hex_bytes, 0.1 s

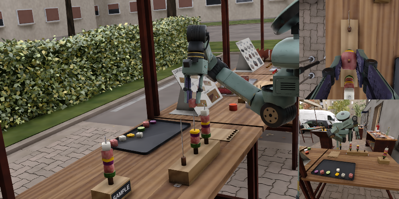R 135 340 1309, -14 96 -25, -86 0 51, 27. Base. Camera 1437, -2 24 97, 100 9 0

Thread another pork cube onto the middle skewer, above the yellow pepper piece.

7EE80183D800800800CF4800800800
